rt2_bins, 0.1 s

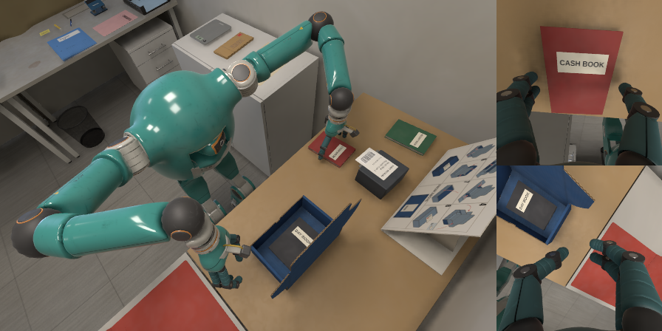R 548 -204 1046, 25 6 -97, 57 -81 10, 31, tips 0 -25 146, 12 23 147, -12 24 147. L 410 365 833, 0 0 -100, 5 -100 0, 123, tips 0 70 146, 12 -69 147, -12 -69 147. Base. Camera 727 -208 1678, -48 28 -83, 67 73 -14

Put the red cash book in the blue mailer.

0 132 127 133 122 127 152 192 128 128 128 128 128 128 128 128 128 128 128 122 128 128 128 8 128 128 128 128 128 128 128 128 128 128 128 128
